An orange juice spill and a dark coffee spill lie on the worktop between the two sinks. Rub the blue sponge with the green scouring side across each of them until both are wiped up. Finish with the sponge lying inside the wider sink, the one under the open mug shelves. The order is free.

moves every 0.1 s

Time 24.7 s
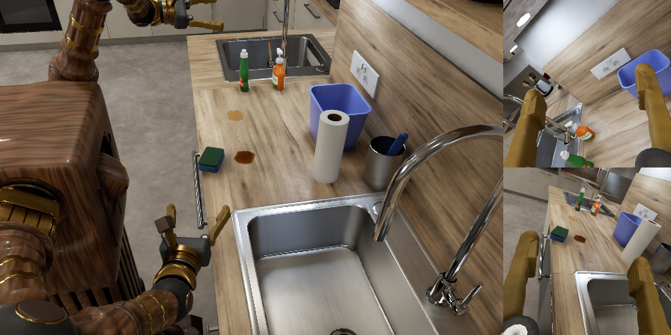C539 R474642391513506599599492487100e442582289 L481589534597507523518541410100e420546457

R497498499 L498500499
R498500498 L498500500500500500500
L500507501497499502500
L502519502491498505500e514507506
L505534502485497508500e515507510
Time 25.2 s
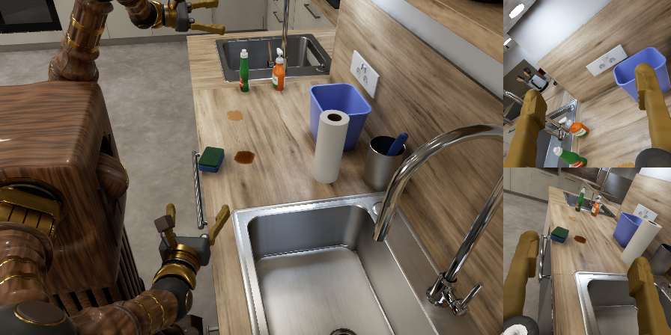C539 R474642391513506599599492487100e442582289 L482592535597510523518537409100e421546457

L507549501479496512500e516508514
L507564498474494515500e519509516
L506577494470491519500e520511518
L502588488467488523500e521511520
L496594481465486526500e521512522
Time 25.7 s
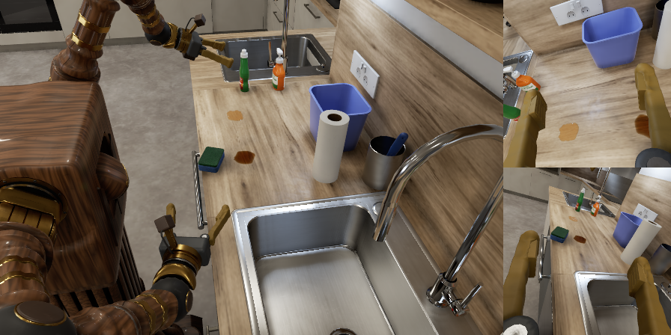C539 R474642391513506599599492487100e442583289 L486625532586547523525500403100e424547464

L489596474466483528500e521514524
L482595468468481530500e521515526
L476590463472479531500e520516528
L470582459477478532500e519516530
L466573458482477531500e518517532
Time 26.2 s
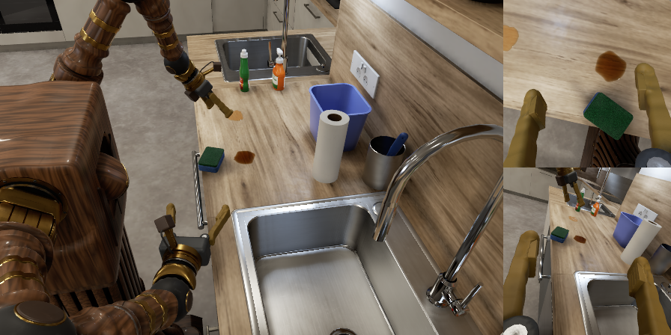C539 R474642391513506599599492487100e442582289 L479662519553584515556479420100e430551473

L465561459488477529500
L468549462494478525500
L474535467500480520500e511518538
L480524472504481515500e506518547
L488514477507481509500e502518555
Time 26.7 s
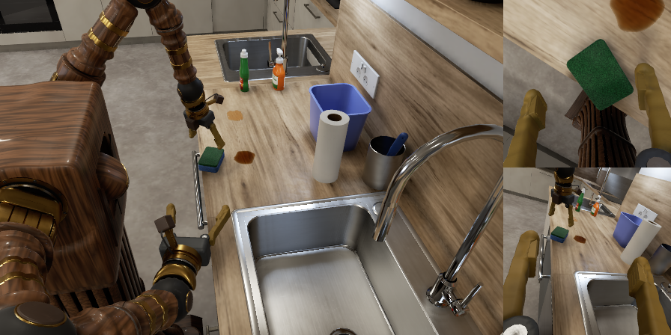C539 R474642391513506599599492487100e442583289 L467682503512597520585501447100e435556479

R498499499 L494506482509482503500e502520554
L499499487510483499500e506520542
L503494490510485496500e508520531
L506491492510487495500e510519523
L506491494509489494500e510518517
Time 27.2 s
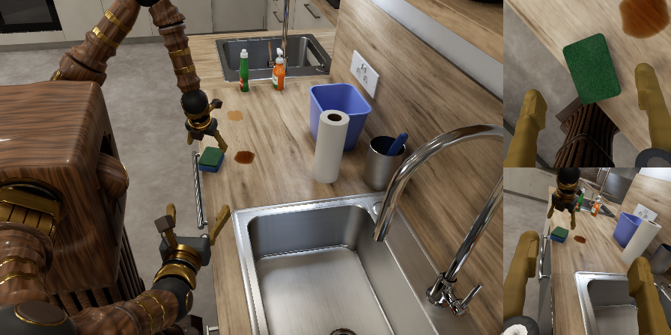C539 R474642391513506599599492487100e442582289 L468682498508593535594505467100e434560494

L506491496507491494500e509516512
L505492497505493495500e509514509
L503494498504496496500e509512506
L500497499502498498500e509510503
hold
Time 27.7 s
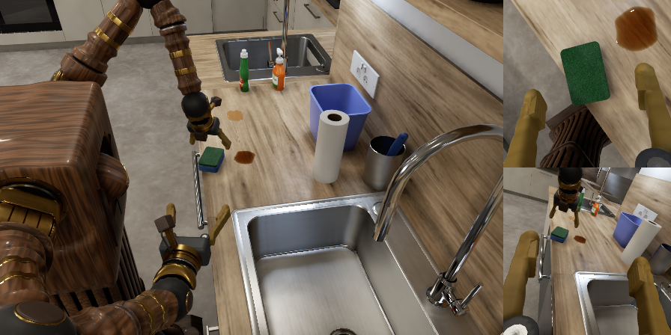C539 R474642391513506599599492487100e442582289 L471679496510590542597500477100e434562498

hold
hold
hold
L497499500
L496499500
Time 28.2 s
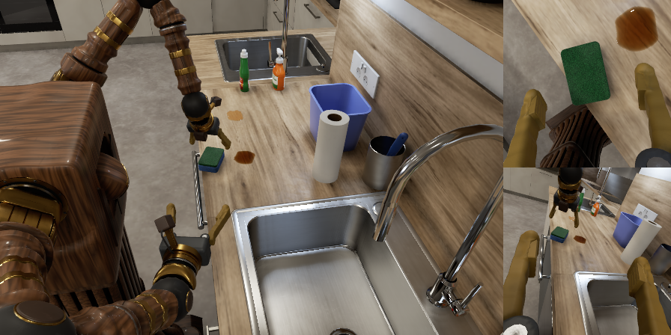C539 R474642391513506599599492487100e442582289 L471678496510590542597500477100e434562498

hold
L497500500
hold
hold
L497514505
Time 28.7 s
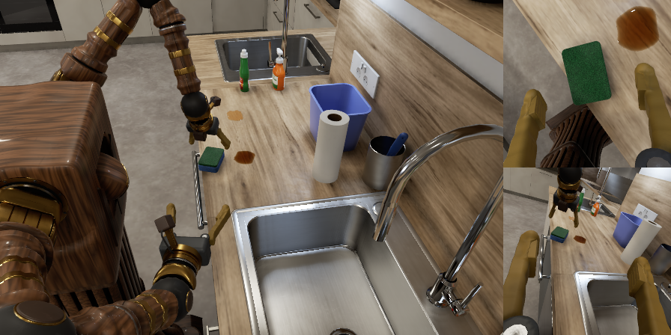C539 R474642391513506599599492487100e442582289 L471679497510590542597500477100e434562498

L496529509
L497540513e531537506
L498541512500501499492e530540507
L498536509e526538506
L497529505e522532502
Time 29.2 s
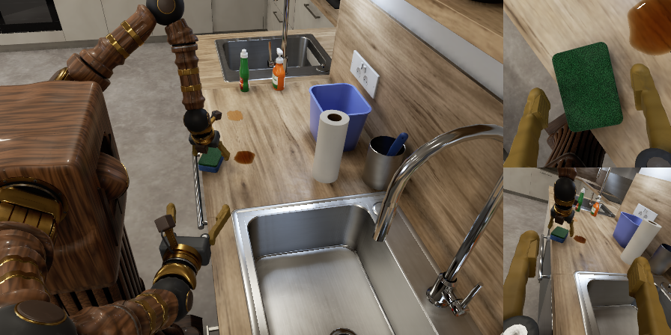C539 R474642391513506599599492487100e442582289 L471695501511590542597500476092e443573500

L497517502e515523500
L497508500
hold
L497500500500500500460
L498499500501500500460
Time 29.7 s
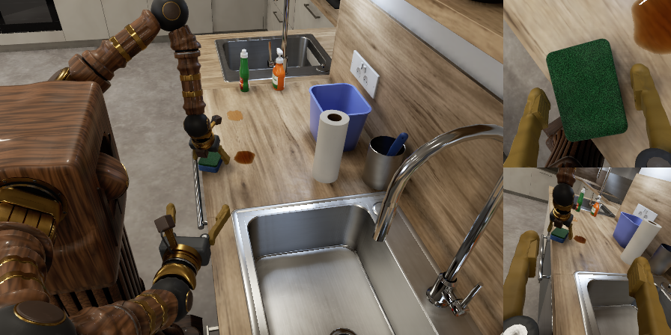C539 R474642391513506599599492487100e442582289 L470698501511590542597499476088e445577501

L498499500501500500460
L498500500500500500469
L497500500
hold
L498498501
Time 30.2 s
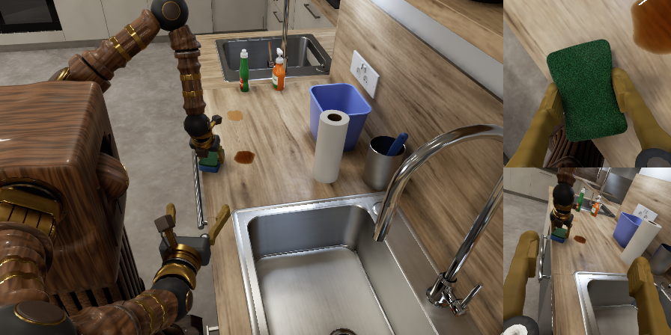C539 R474642391513506599599492487100e442582289 L471698501511590542597499476051e445577501

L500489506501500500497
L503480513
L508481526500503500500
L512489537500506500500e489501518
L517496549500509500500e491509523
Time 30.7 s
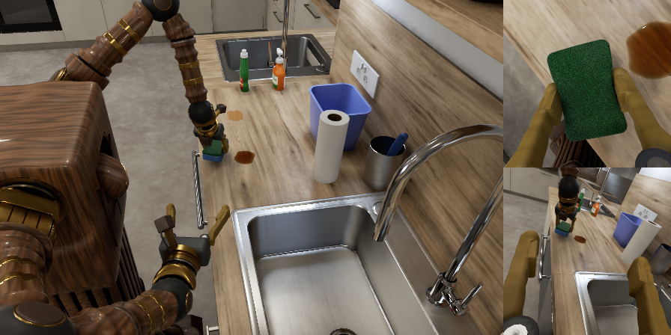C539 R474642391513506599599492487100e442582289 L475692511513590542596500471054e440572504

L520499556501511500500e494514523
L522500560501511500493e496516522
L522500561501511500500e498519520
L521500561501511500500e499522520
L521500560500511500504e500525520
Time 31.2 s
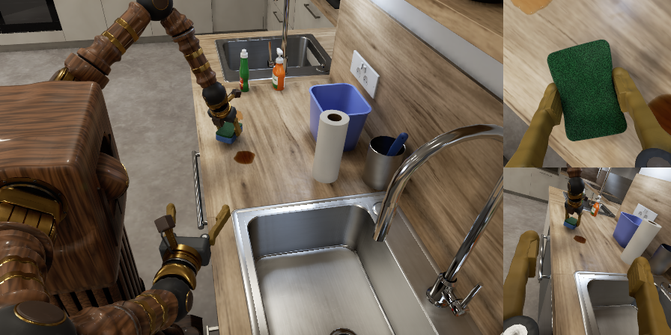C539 R474642391513506599599492487100e442582289 L485692534518590539590501457054e434576515

L522499559500512499500e500529522
L522499558501511499500e499534524
L519499551501510499500
L514499541501508499500
L507498525
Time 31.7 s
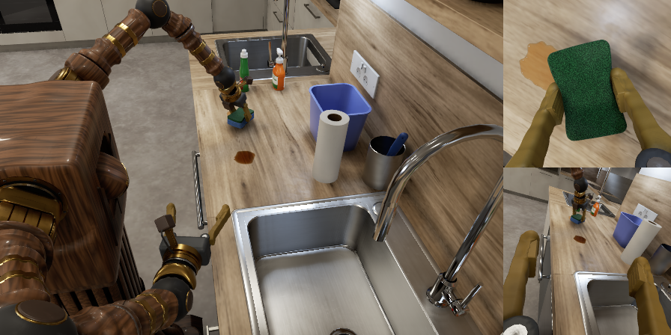C539 R474642391513506599599492487100e442582289 L496693560525590536582500443050e429585526

hold
hold
hold
hold
hold
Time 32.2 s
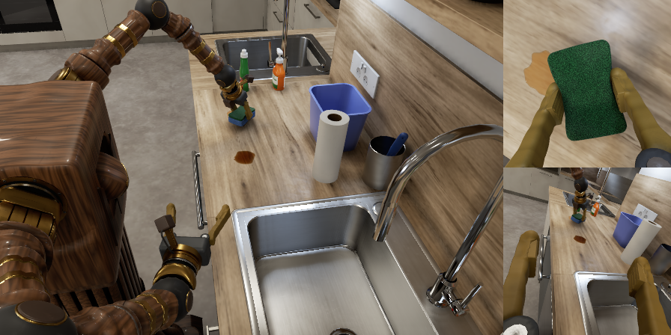C539 R474642391513506599599492487100e442582289 L496692561525590536582500442050e428586528

hold
L498499498
L499499497
hold
hold
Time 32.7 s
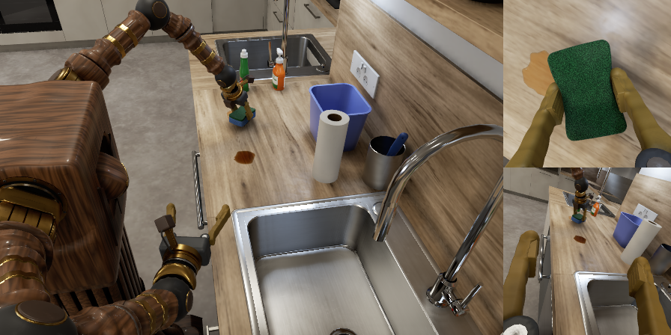C539 R474642391513506599599492487100e442582289 L497692561525590536582500442050e428586527

hold
hold
L499504504
L501509510501501500500
L502515515
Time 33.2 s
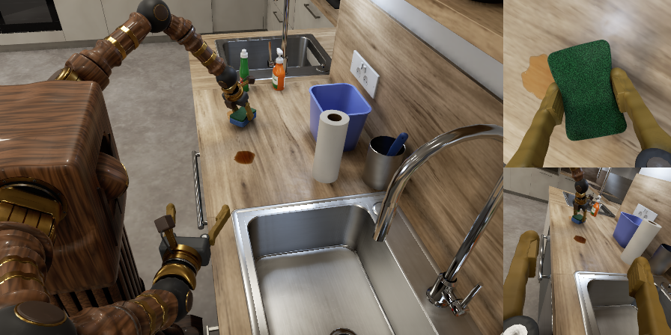C539 R474642391513506599599492487100e442582289 L498695563525590536582500442050e429588528

L501516517
L489511520
L475504524
L462500528
L457500530
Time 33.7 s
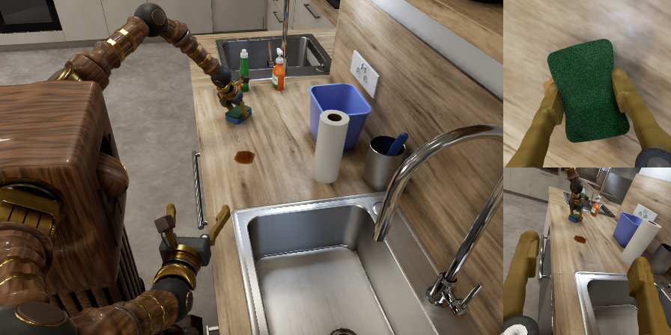C539 R474642391513506599599492487100e442582289 L491698574526590535581500442050e425593533

L457500529
L463499525
L485499510
L509499494
L530499480e534517487
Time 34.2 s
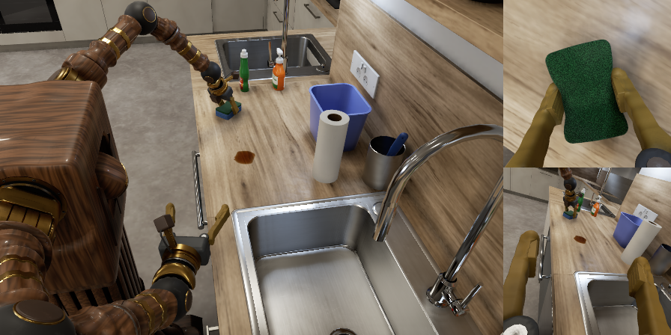C539 R473642391513506599599492487100e442582289 L485698580526590536581500442050e418594537

L540499473e541520483
L539500472
L535498472
L522489468
L508480463500501499500
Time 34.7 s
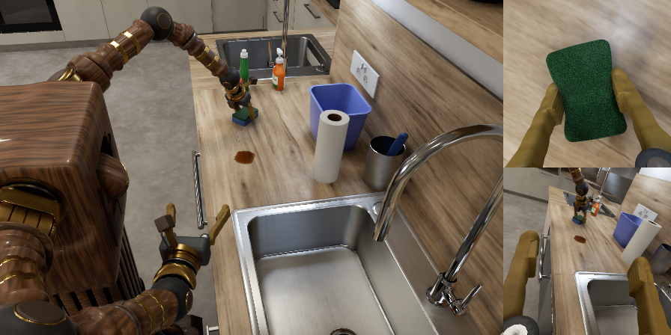C539 R474642391513506599599492487100e442582289 L500697567525590536581500442050e430595530

L497480459500507499500
L492486456500513500500e506486489
L491494450500518500500e507490490
L491498445500520501500e509492489
L489500441500521501500e510493488
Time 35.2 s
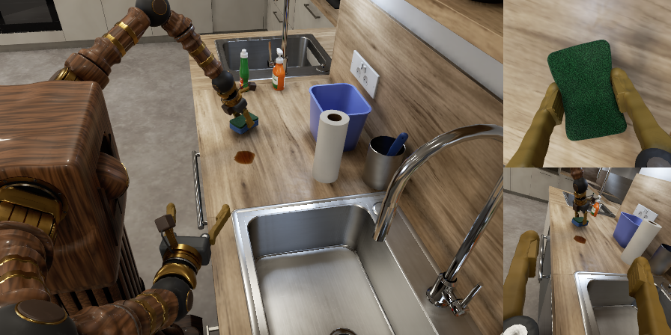C539 R474642391513506599599492487100e442582289 L498693546532590529567500425050e430583524

L488501441500521500500e509497490
L489503448500519500500e509503494
L490506456500515500500
L491514460500510500500
L493520461
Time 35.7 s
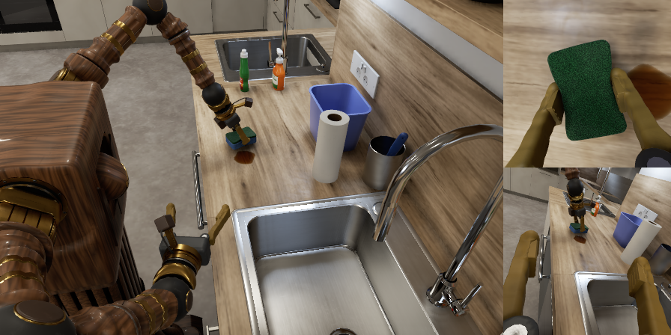C539 R474642391513506599599492487100e442582289 L495695525539590521547500412050e428582525

L500517460
L509509460
L516503457
L518502455e540508464
L518502456e538509464
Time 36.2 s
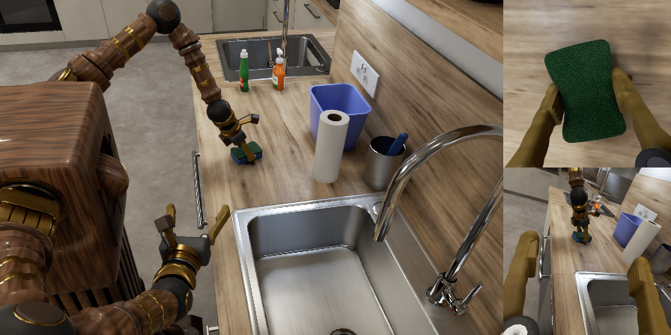C539 R474642391513506599599492487100e442582289 L500698509539590521547500412050e437586519

L516501462e533509467
L503501484
L489501509
L477501531
L471501541
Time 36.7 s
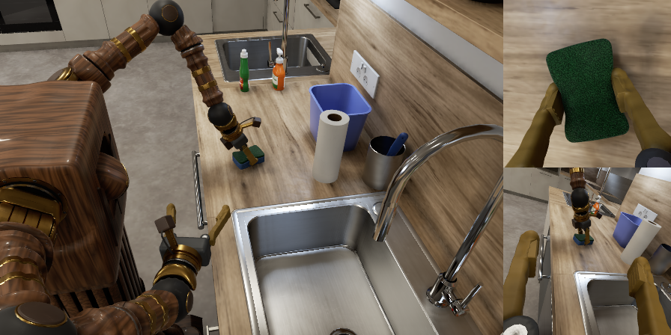C539 R474642391513506599599492487100e442582289 L501698506540590520546499411050e440586517

L471501543
L474501536
L487501514e503506500
L501501490
L512501470
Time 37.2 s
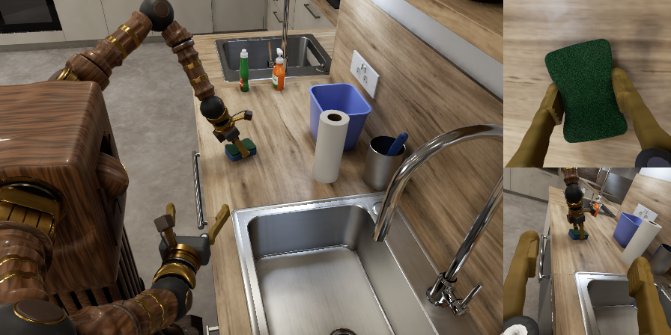C539 R473642391513506599599492487100e442582289 L495698514539590520547500412050e432586524

L518501459
L519501456
L518499456e536507461
L515488456499501500500e527499464
L512476455499503500500e519491466
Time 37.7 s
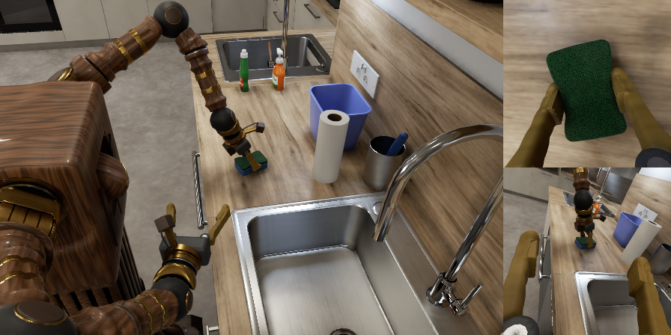C539 R474642391513506599599492487100e442582289 L505696493539590520546500411050e444585511

L509473454500509500500e515488468
L508478452500516500500e514492470
L508483448500521500500e515496470
L510485445500523500500e515499469
L508486449500520500500e515501470
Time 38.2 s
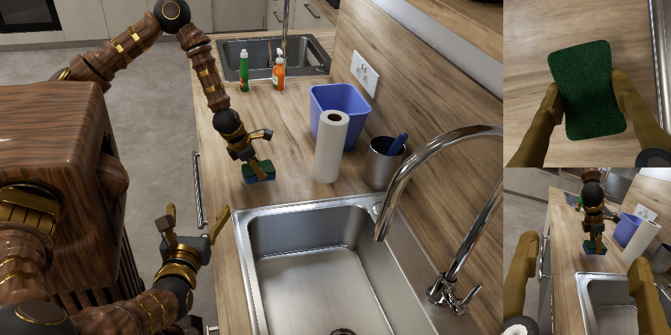C539 R474642391513506599599492487100e442582289 L509688473543590511525500403050e447578499

L505489458500516500500e513503476
L502493474500510500500e510506485
L499497489
hold
hold
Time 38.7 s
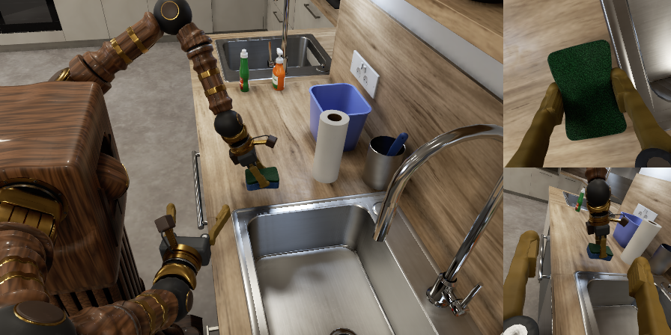C539 R474642391513506599599492487100e442583289 L511685462544590504510500400050e448576493

hold
hold
hold
hold
L496501501
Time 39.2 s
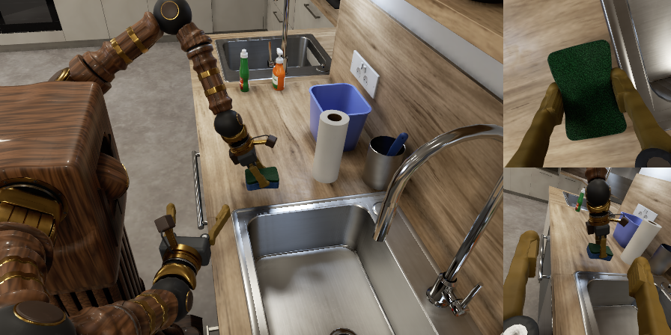C539 R474642391513506599599492487100e442582289 L511685462544590504510500400050e448576493

hold
hold
hold
hold
L497500500e507519512
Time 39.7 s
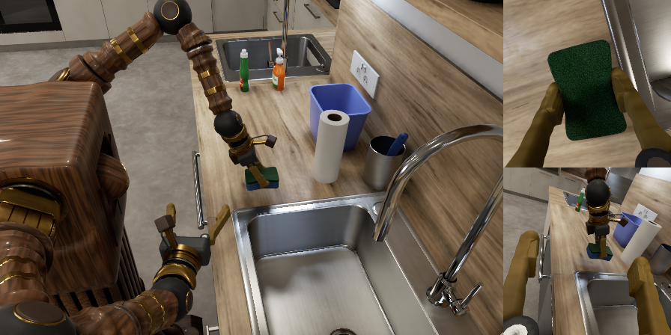C539 R474642391513506599599492487100e442582289 L511685462544590504510500400050e448576494

Le506530525
Le504539534
L498500501e503544534
Le502546531
Le501547528
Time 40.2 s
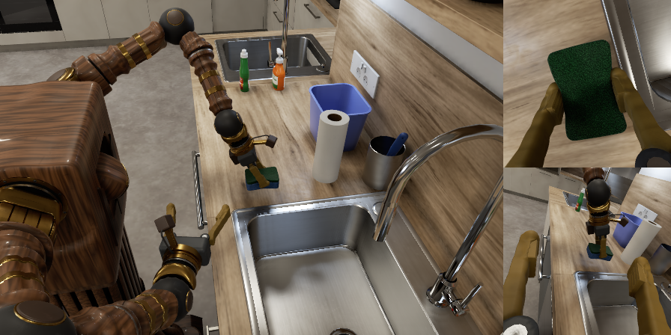C539 R474642391513506599599492487100e442582289 L511685462543590504510500400050e447589508

L498500500500500499500e501546522
Le500547519
Le500548515
L503500489500503500500
L510501474500507500500
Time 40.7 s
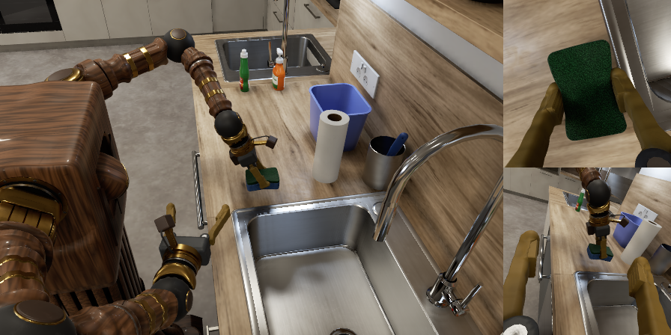C539 R474642391513506599599492487100e442582289 L512685461544590504508500400050e446606518

L518501456500512501500
L523502444500515501500e531511455
L525502438500517501500e532515448
L525502437500518501500e529517446
L526502436500518501500e526520443
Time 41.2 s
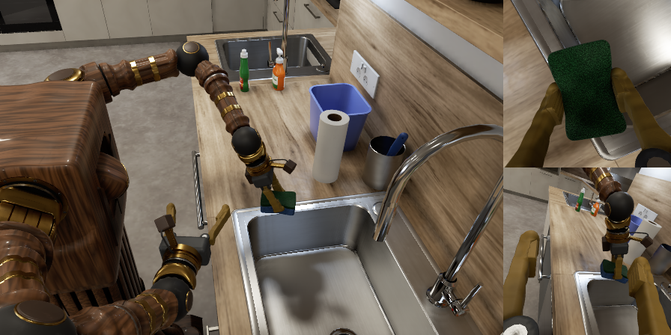C539 R474642391513506599599492487100e442582289 L522686439541591495487501401050e457608500

L526504436500518501500e522523441
L522516445499516500500e518531445
L518531458499512500500e513540449
L512545474e507547459
L507554486500503499500
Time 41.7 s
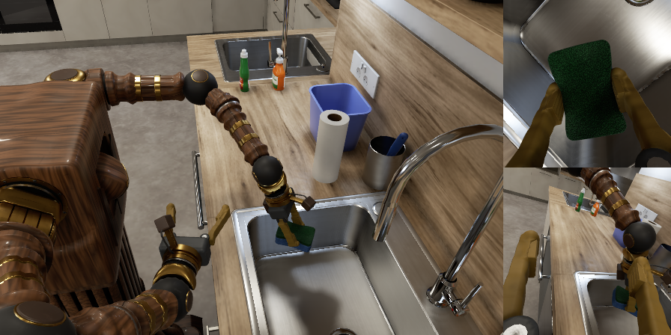C539 R474642391513506599599492487100e442582289 L532698416537592486467500406050e463619480

L504558495
L503559498
L502559500e492554466
L501559500e488557461
L500552501e485553460
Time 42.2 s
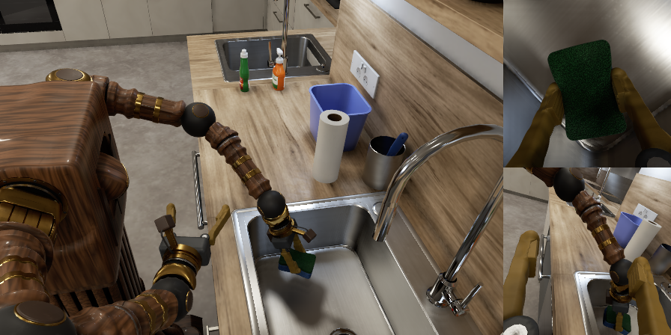C539 R474642391513506599599492487100e442582289 L535725414537592486466500406050e462637469

L498542501
L495531501500500500500
L493523502500500499500e482537467
L490515503500500500500e483531475
L488508505e487522482
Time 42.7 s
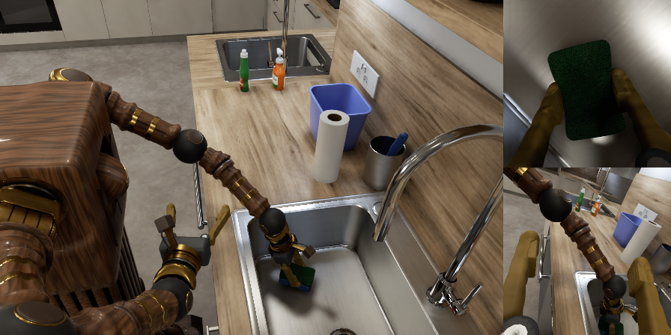C539 R474642391513506599599492487100e442582289 L536738414537592486465499406050e456652458

hold
hold
hold
hold
hold
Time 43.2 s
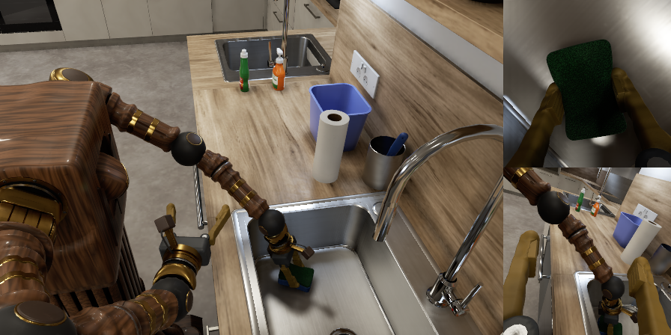C539 R474642391513506599599492487100e442582289 L535740414537592486466499406050e455654458

L492493502500500499532
hold
hold
hold
hold
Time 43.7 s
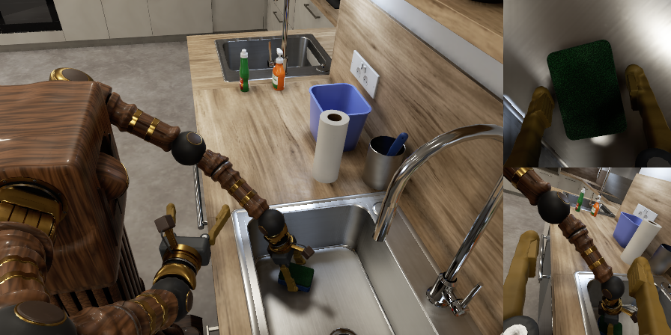C539 R474642391513506599599492487100e442582289 L536740414537592486466499406082e455654459

hold
L493490502500500500506
L495478501
L495464500500500499509
L494451502
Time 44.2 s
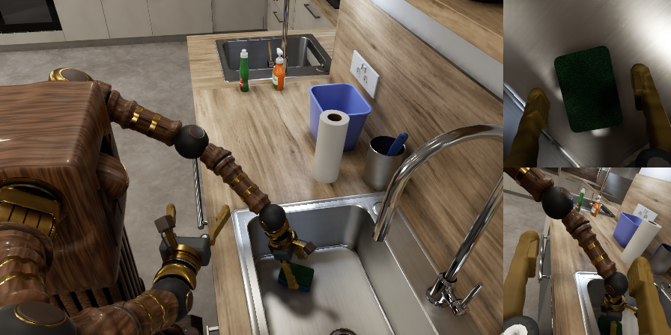C539 R474642391513506599599492487100e442582289 L536735414538592486466499406092e457650462

L492443502500500499503
L492438502e510471520
L491436502501499500505e508472516
L491435502e505471515
L489435503500500499500e504471516
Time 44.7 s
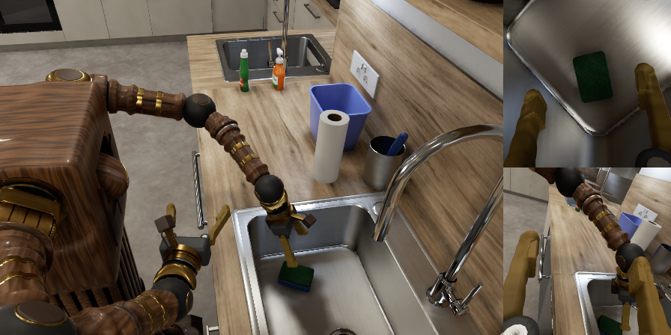C539 R474642391513506599599492487100e442583289 L534707415539591486466500406100e462635477

L483437506499500496500e501470524
L477442507498500494500e498473528
L475453508498500492500e495480528
L478465507498500493500e495489521
L486480504
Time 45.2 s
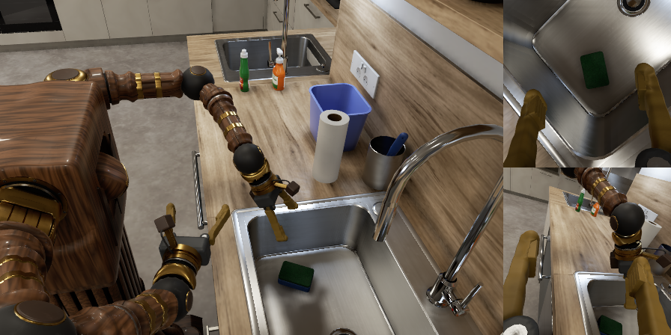C539 R474642391513506599599492487100e442582289 L526686418547587484466501406100e461622491

hold
hold
hold
hold
hold
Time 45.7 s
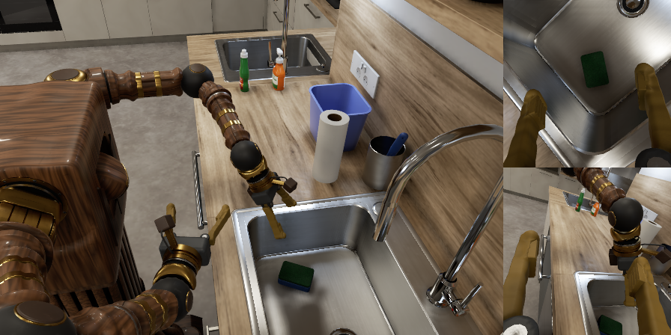C539 R474642391513506599599492487100e442582289 L525684419548586483466501406100e460621493

L497499499
hold
hold
hold
hold
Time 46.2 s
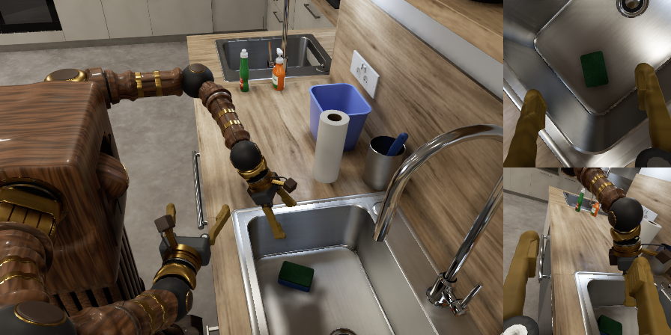C539 R474642391513506599599492487100e442582289 L525684418548586483466501406100e460621493

hold
hold
hold
hold
hold
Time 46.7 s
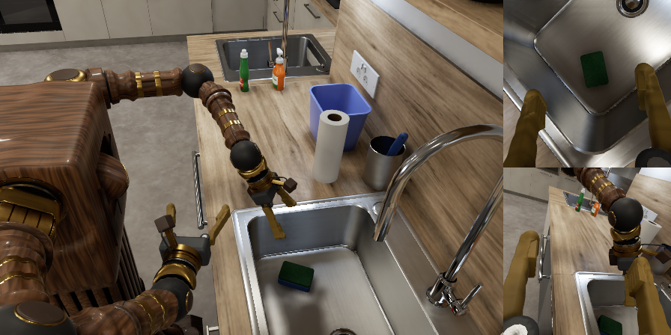C539 R474642391513506599599492487100e442582289 L525684418548586483466501406100e460621493

hold
hold
hold
hold
hold
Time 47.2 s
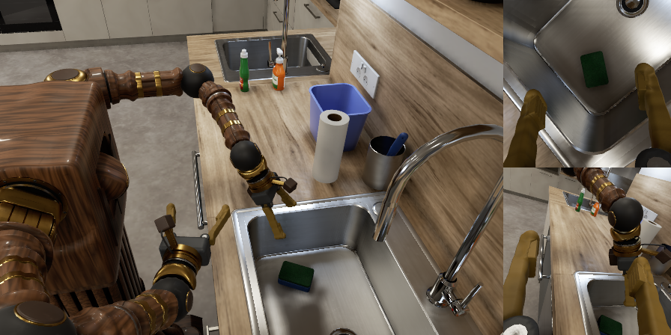C539 R474642391513506599599492487100e442582289 L525684418548586483466501406100e460621493

done
